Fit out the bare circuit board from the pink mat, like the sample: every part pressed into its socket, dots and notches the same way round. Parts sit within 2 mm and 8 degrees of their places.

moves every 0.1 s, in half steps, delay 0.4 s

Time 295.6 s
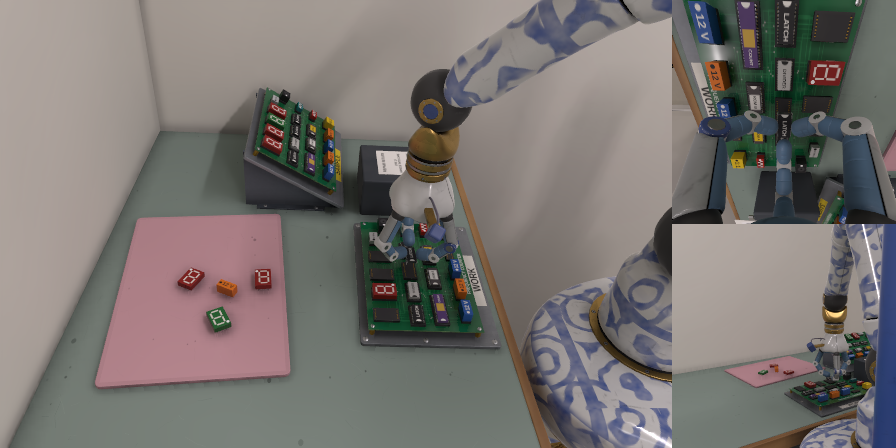C538 R535634404499600501411499545019t500484634i514510631m483510633e591517376

R499508498
R501516496
R501518497
R502516499
R500512500
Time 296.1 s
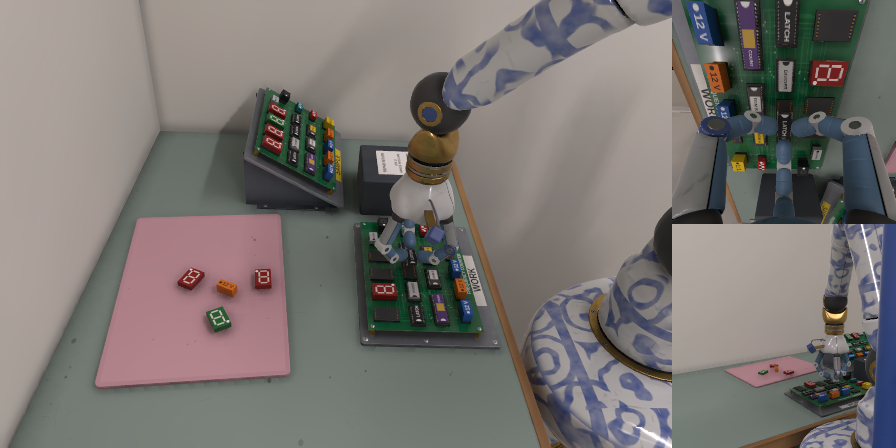C538 R535635404499600500411499546019t500484634i514510631m483510633e590518375

R499508498
R500506500
R500504500
hold
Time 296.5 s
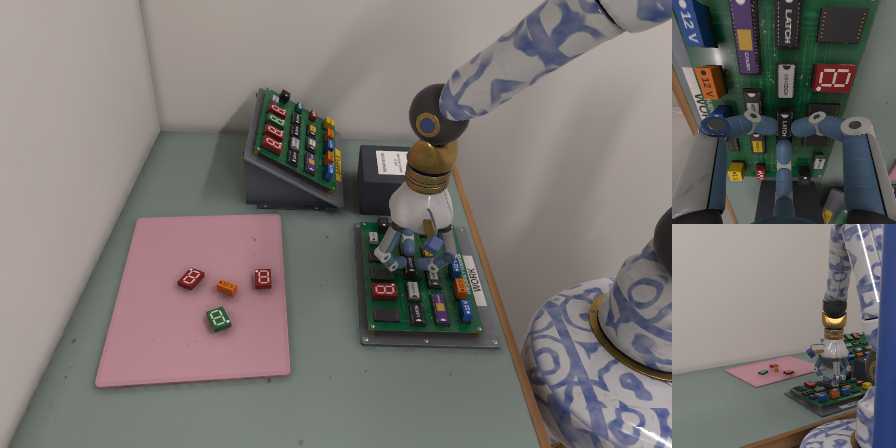C538 R536638404499600500411499546019t500484634i514510631m483510633e588518375

Ri499498499
hold
hold
Rt500501499i499499499
Rt500499500i500499500
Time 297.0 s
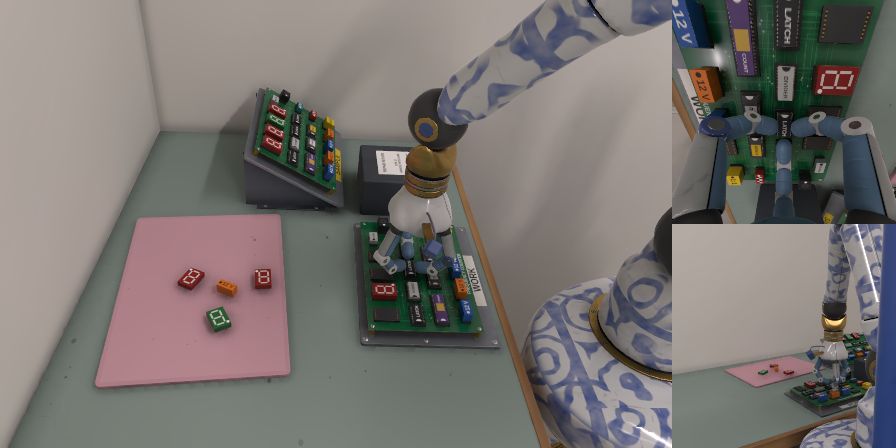C538 R536639404500600501411499546019t500484634i514510631m483510632e587519375

R498500501i501500500
Rt500498500i502501500m498501500
R498496501t500497500i503502500m497502500
R500492500i501501500
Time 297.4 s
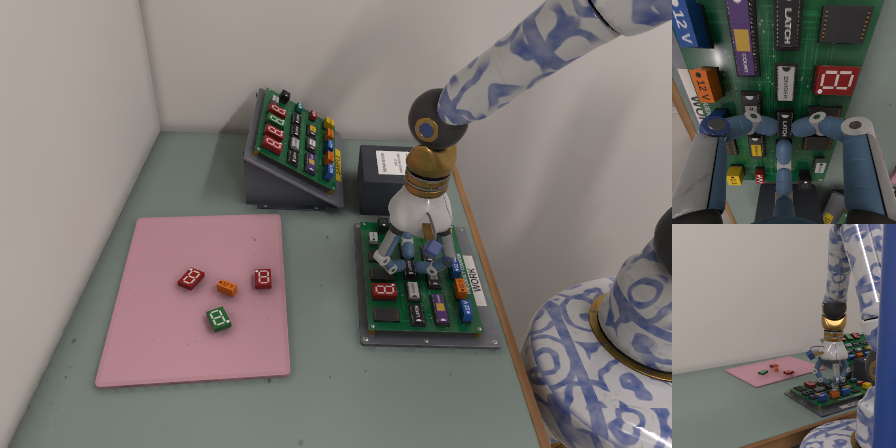C538 R536639404499600501411499546019t500484633i514510631m483510632e587519375

R500490500t500497499i501500500
R500490500i501500500m501500500
R500494500i501500501
Ri501500501
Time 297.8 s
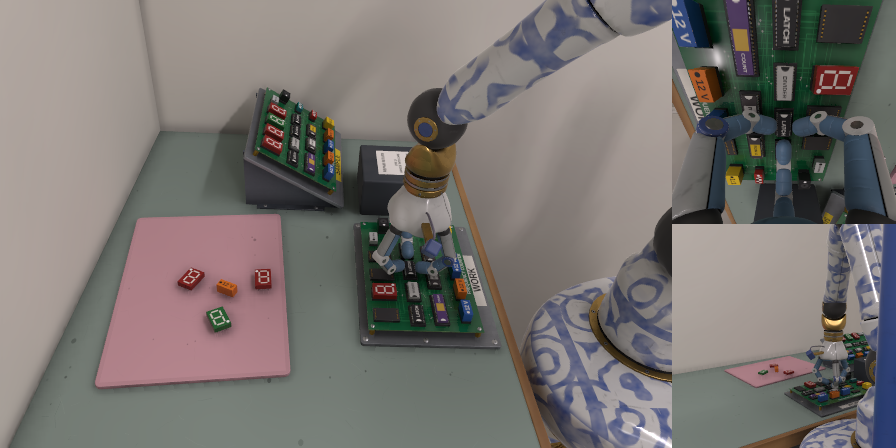C538 R535639404499600501411499546023t500482633i516511631m482510632e587519375

hold
hold
R501500496t500505500i496497500m504498500
R501500491499500498500
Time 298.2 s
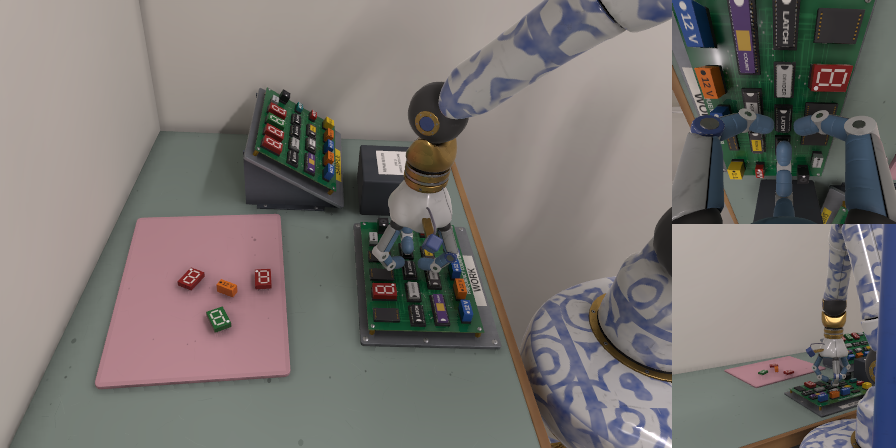C538 R535637404499600500411499546026t500479633i517511632m481511632e588518375

Rt500505500i496497500m504498500
Rt500504500i496497500m504497500
Rt500504500i496497500
R499500498t500504500i496498500m504497500
Rt500504500i496498500m504498500
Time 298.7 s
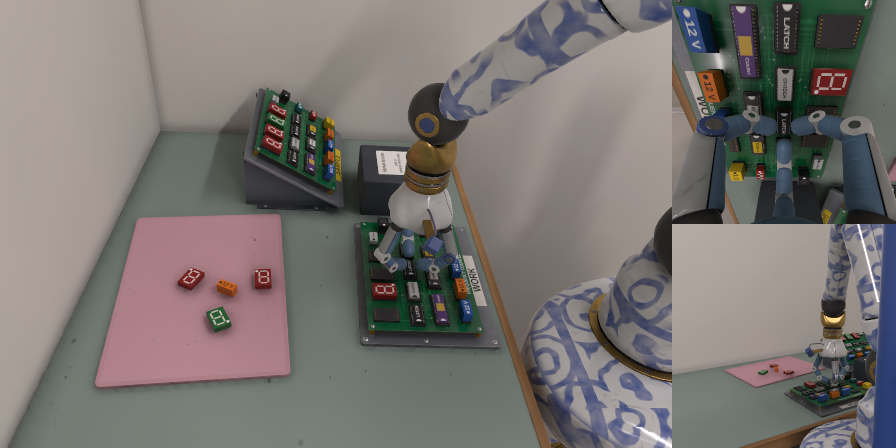C538 R535637402500600500411500546018t500483632i514509632m485509632e588518375

R500502500t500501499i498499499m501499499
R501506502t500503498i495497497m504498497
R500510500t500501500i499500500m501500500
R500516500t500502499i497498498m503498499
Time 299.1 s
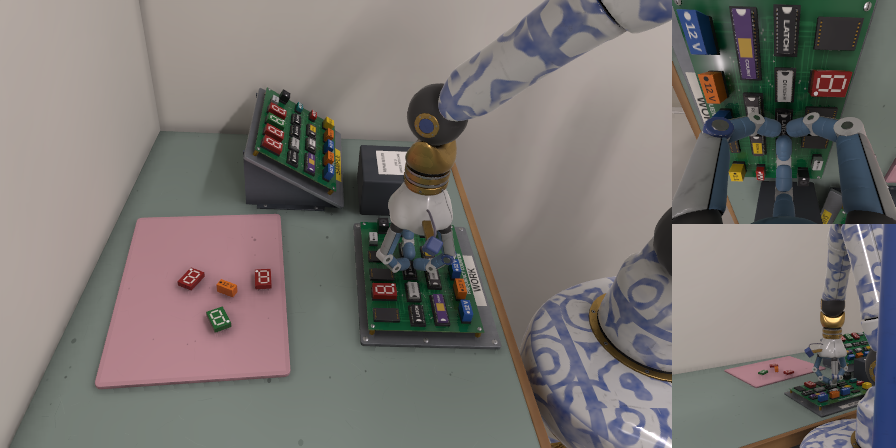C538 R535637402500600500411500546008t500488632i510506633m489506632e588518375

R500520500t500504498i495497496m506497497
R500524500t500499501i500500501m499500501
R500530500t500501501i497498500m502499500
Rt500503500i494497498m505497498
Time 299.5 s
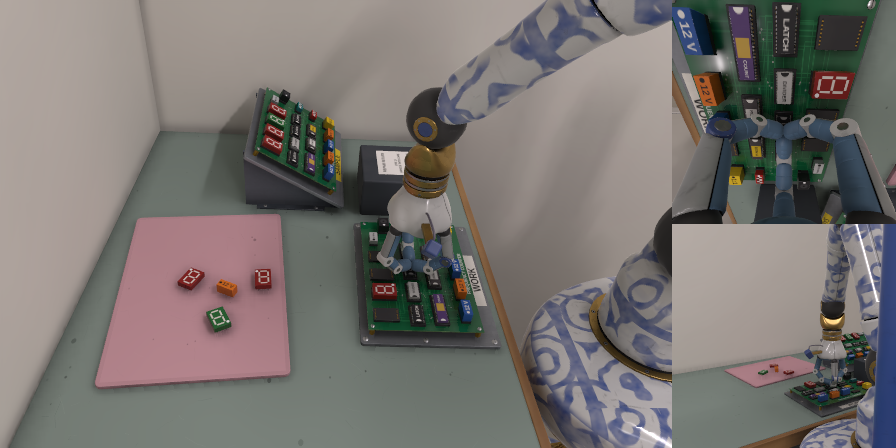C538 R535639402500600500411500546002t500491631i507504631m492505631e587519375

Rt500504500i493497498m507497498
hold
hold
R500508500t500503501i495498499m505497499
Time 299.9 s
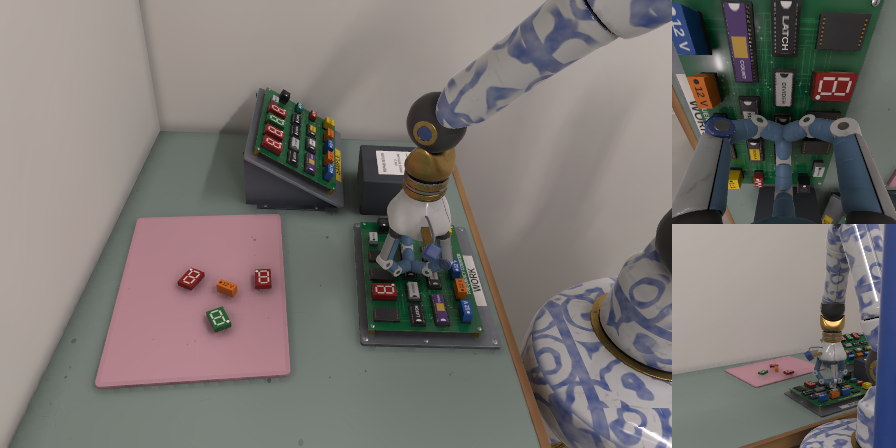C538 R535640402500600500411500546000t500492629i507503629m492504629e586519375

R500492500t500499502i499501501m501500501
R500480500t500494503i505504503m496502503
R502470499t500493502i507505502m494504502
R502466499i506504502m495503502
R500466500
R498478501
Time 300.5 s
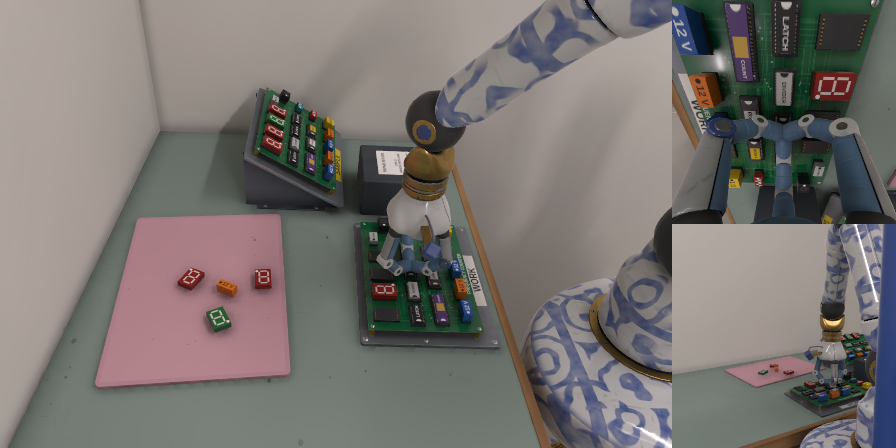C538 R535640402500600500411500546000t500492631i506503630m492504630e587519375

hold
hold
hold
R486488496500496500500t500494500i505503500m495503500
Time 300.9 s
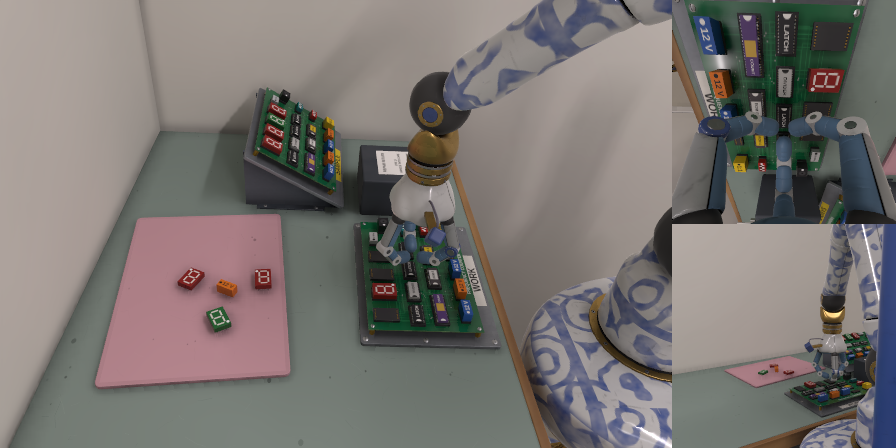C538 R535633402500600500411500546014t500485632i513508632m487507632e592517375

R468476487500492500500t500491500i508505500m492505500
R442474477500488500500i507504500e473508481
R421478469500484500500
R404486464500482500500
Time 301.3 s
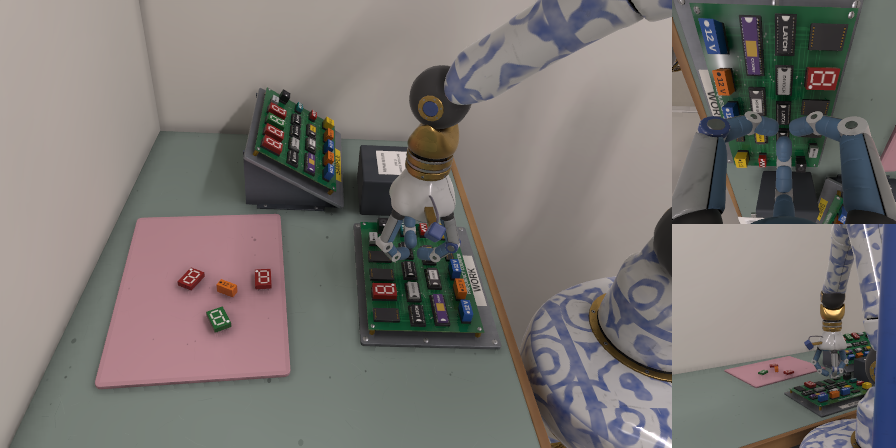C538 R535632402500600500411500546015t500485632i513508632m487508632e593517375

R397492462501482502500
R393496461501482502500
R392500459499480503500
R390504460499480503500
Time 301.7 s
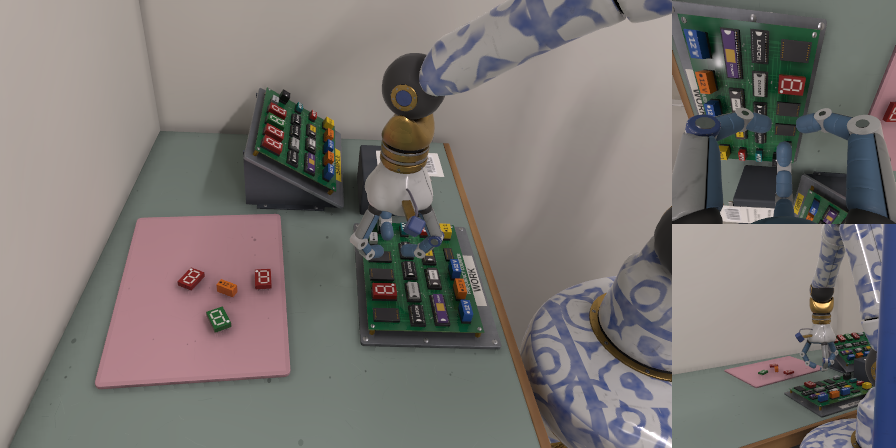C538 R524627398500600500407500538032t500476632i520512633m480512632e587519372

R393508461499480503500
R393516461501480502500
R395522462499482503500
R407530465499484503500
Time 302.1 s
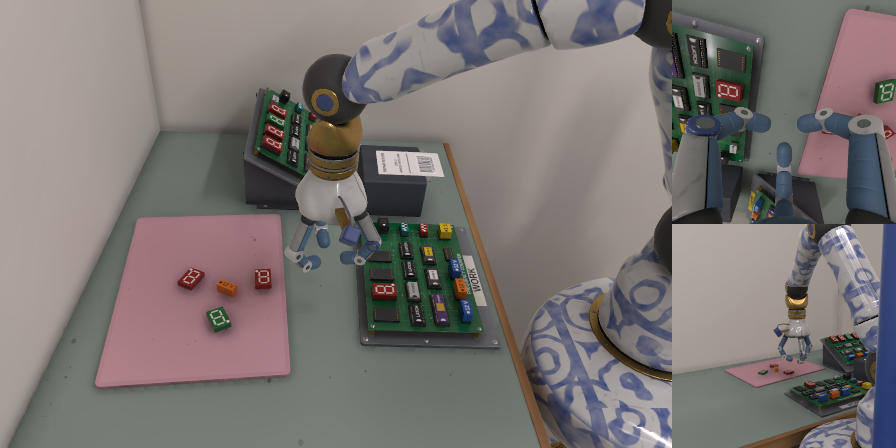C538 R501626389501600500403501524033t500476632i521512633m479512632e572527368

R424534474499486503500
R450536482501488502500
R472534492501492502500
R489520497499496503500
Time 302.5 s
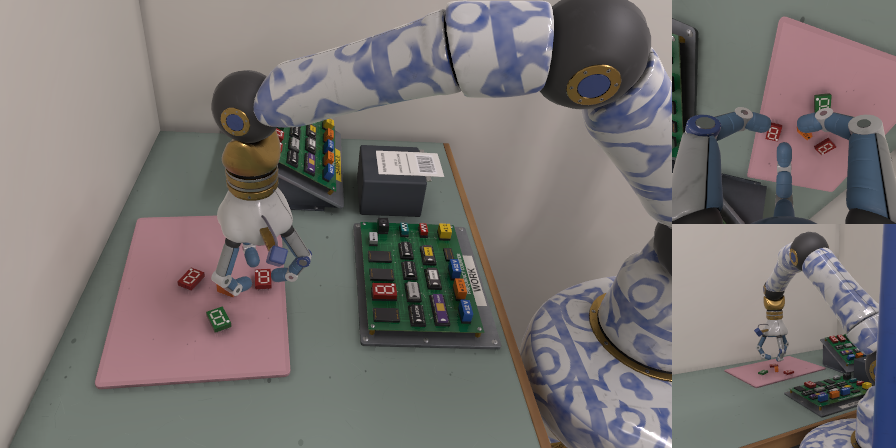C538 R479629380501600500401501510033t500476632i521512633m479512632e555541367

hold
hold
hold
R502506499
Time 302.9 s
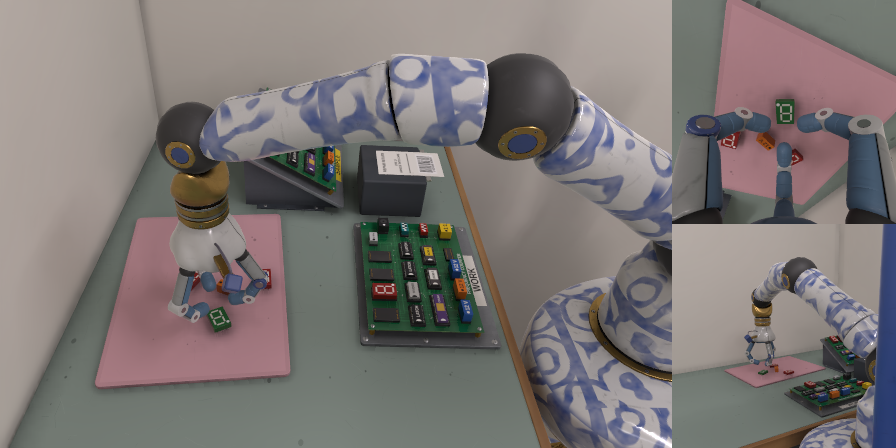C538 R467636376501600500400501501033t500476632i521512633m479512632e546554367

R504514499
R504520499
R502522499
R500520500
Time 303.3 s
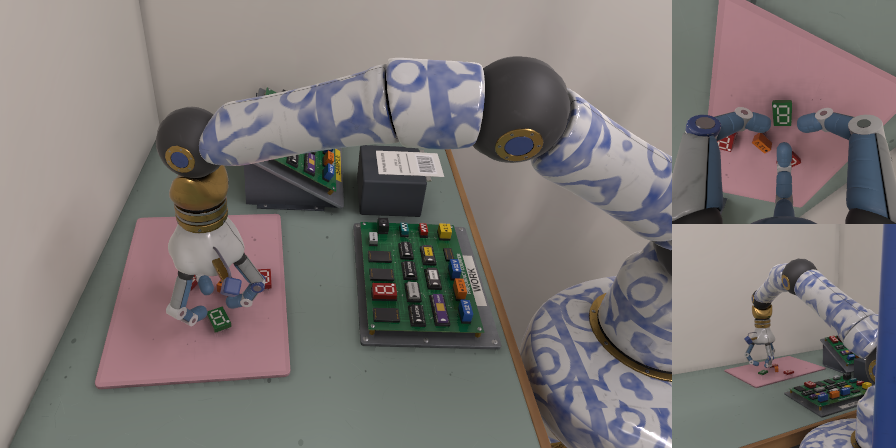C538 R467637376500600500400500501033t500476632i521512633m479512632e546554367

R500516500
hold
hold
hold
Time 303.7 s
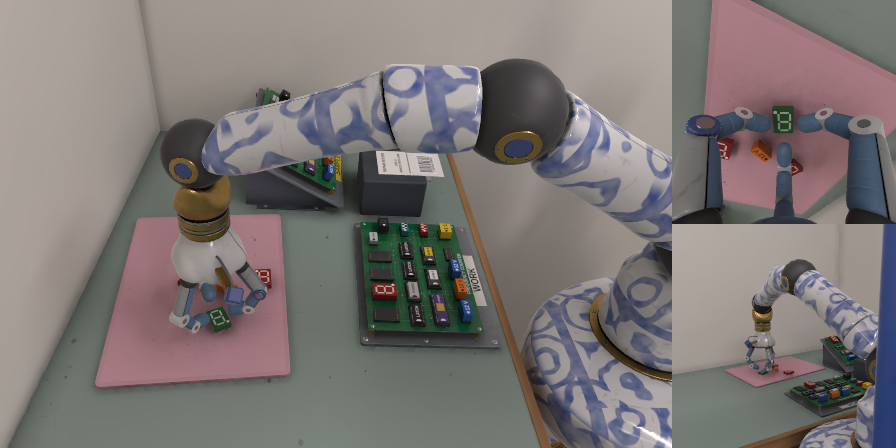C538 R467641375500600500400500501033t500476632i521512633m479512632e545555367

Rt500501502i499499501
hold
Rt500504499i497498498
Rt500504498i497498498
Rt500504498i497498498
Rt500504498i497498498
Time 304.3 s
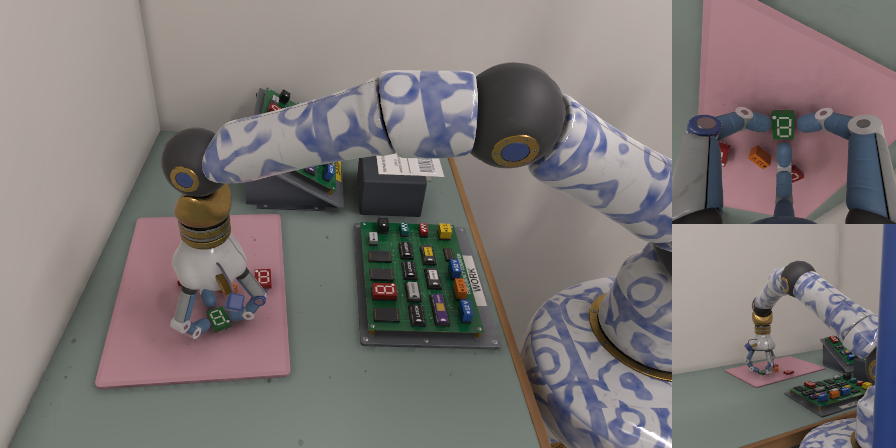C538 R467643375500600500400500501032t500476634i521512633m479512632e545556367

hold
hold
Rt500503499
hold
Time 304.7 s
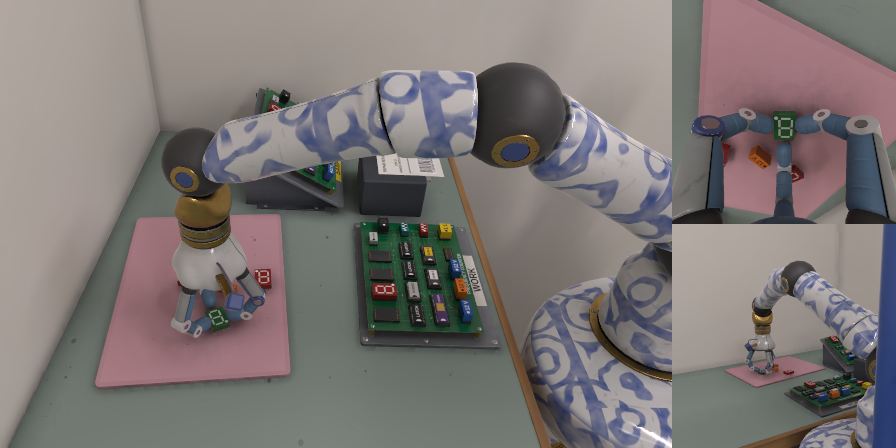C538 R467643375500600500400500501029t500479633i519511632m479512632e545556367

hold
R500496500
R500488500
R500468500
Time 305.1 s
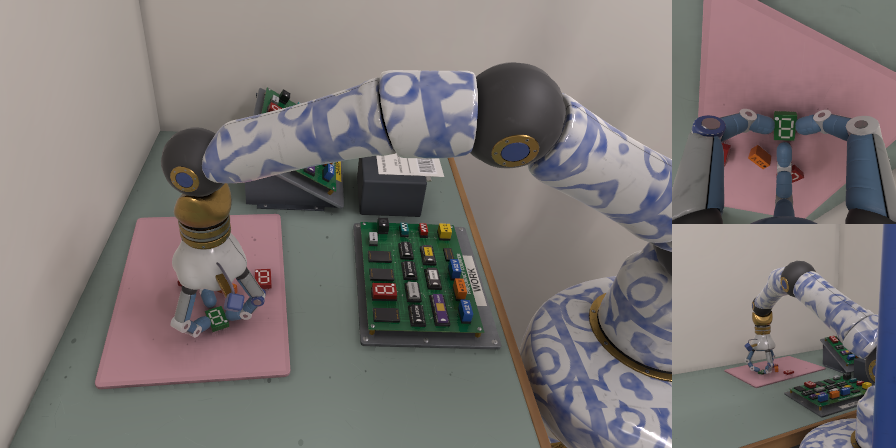C538 R467643375500600500400500501029t500480633i518512632m479512632e545556367

R502454499
R503466501
R501488502
R498498501
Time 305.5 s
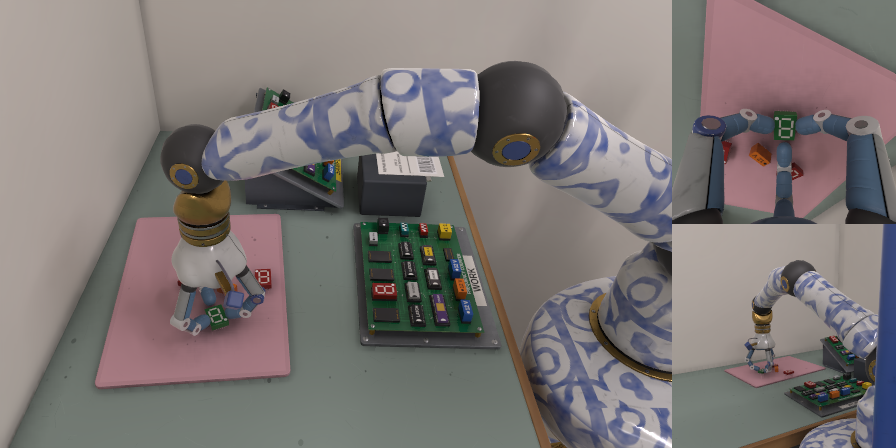C538 R467641375500600500400500501028t500480633i518512632m479512632e545555367

hold
R503496501500498500500
R510482505500488500500
R522464510500478500500
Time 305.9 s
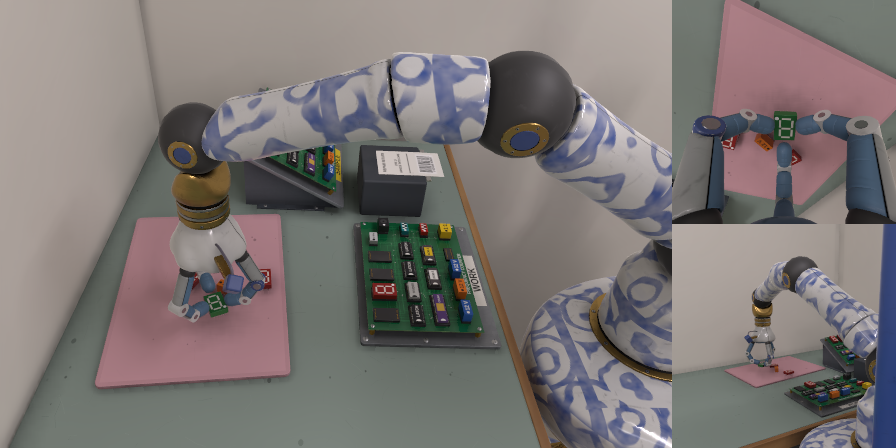C538 R467636376500600500400500501028t500480633i518512632m479512632e546553367

R549456520500466500500e544442500
R575458530500458500500
R595466539500450500500
R605478544500446500500
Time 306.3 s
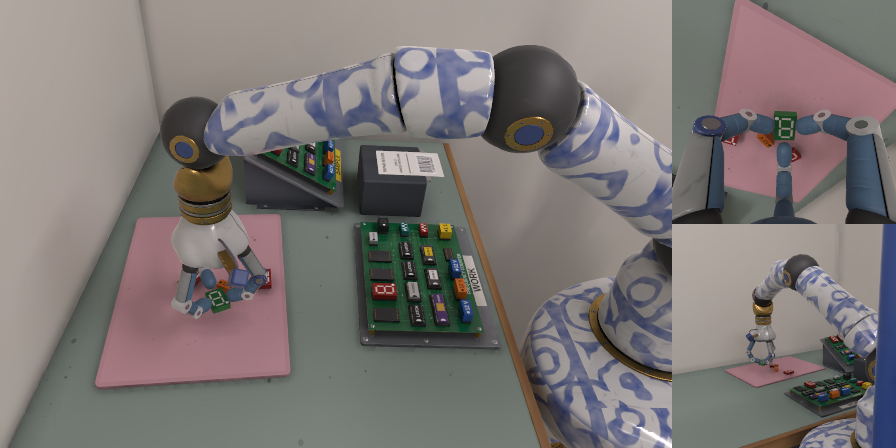C538 R469633376500600500400500495028t500480633i518512632m479512632e547552367

R612488546502444499500
R613496545501444497500
R612506546499444498500
R607514545499444498500
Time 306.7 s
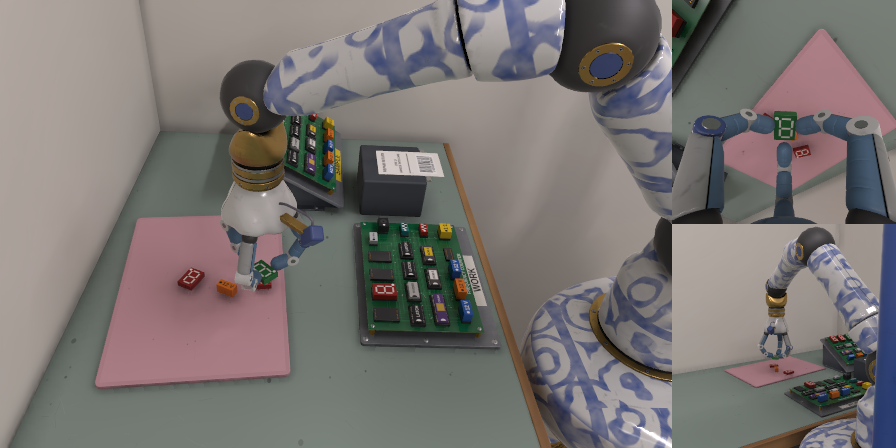C538 R485625383499600500407499463028t500480633i518512632m479512632e559537369

R596524543501450497500
R580530533501458497500
R553534521500468500500
R529532512500476500500
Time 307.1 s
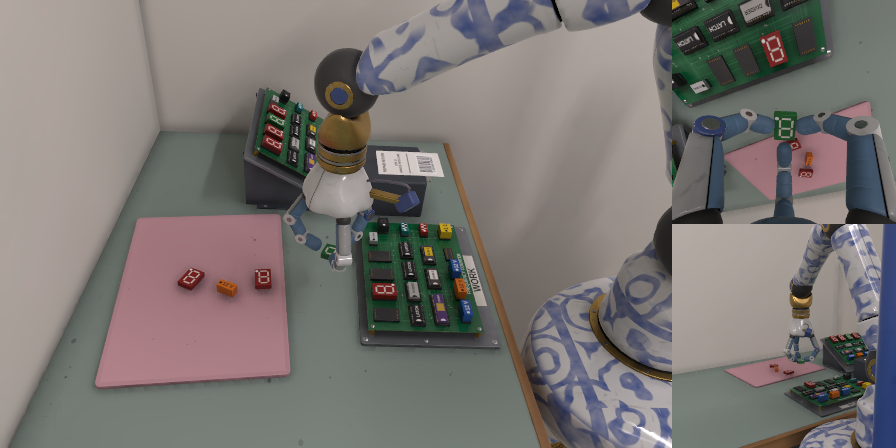C538 R508625393498600499430498429028t500480633i518512632m479512632e577523376

R512520505
R503508501
hold
hold
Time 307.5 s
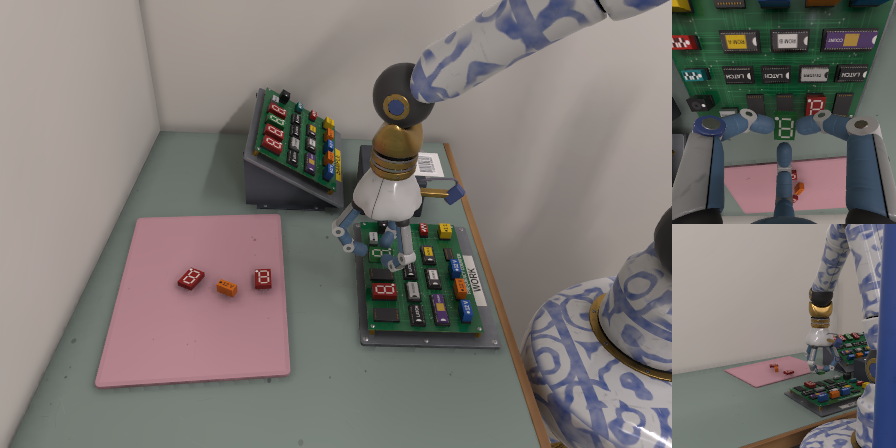C538 R523632400498600499453498412028t500480633i518512632m479512632e586519379

R499508498
R501516496502500499500
R499518496
R499516498
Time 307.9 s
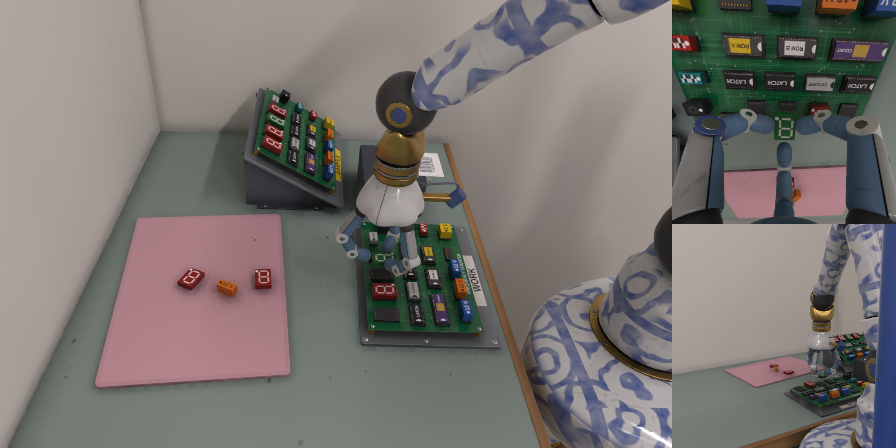C538 R524634400499600499456499410028t500480633i518512632m479512632e586519380

R500512500
R500508500
R500506500
R500506500
